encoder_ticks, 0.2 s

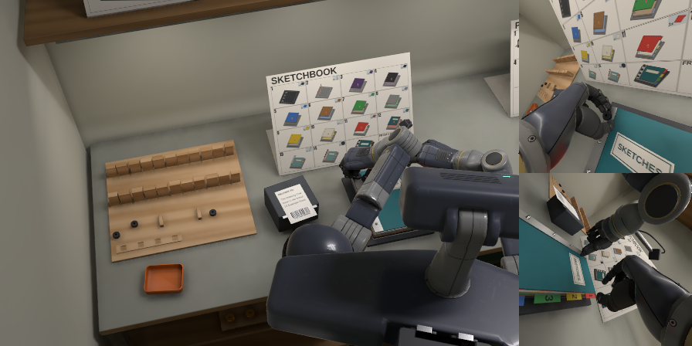R joints 2 49 -19 42 78 -61 -98, 659 27 97, 38 41 -83, 4 89 45, 9, tips 15 30 124, 15 64 126, 6 44 74, -10 40 66, -21 39 60. L joints -11 51 -11 45 -28 -96 89, 629 176 60, 1 0 -100, -28 -96 0, 22, tips 15 -29 124, 23 -65 125, 6 -66 125, -10 -41 65, -22 -39 59. Torso joints 602. Base. Camera -494 141 1422, 61 18 -77, 23 -97 -4
2068,2600,1832,2528,2938,1359,931,9,15,30,124,15,64,126,6,44,74,-10,40,66,-21,39,60,1923,2630,1921,2564,1725,959,3057,22,15,-29,124,23,-65,125,6,-66,125,-10,-41,65,-22,-39,59,602,0,0,2048

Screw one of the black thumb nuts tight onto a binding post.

2068,2599,1832,2530,2937,1358,933,9,15,30,124,16,64,126,6,44,74,-10,40,66,-21,39,60,1905,2673,1938,2487,1715,928,3143,22,15,-29,124,23,-66,125,6,-66,125,-10,-40,66,-21,-39,58,602,0,0,2048
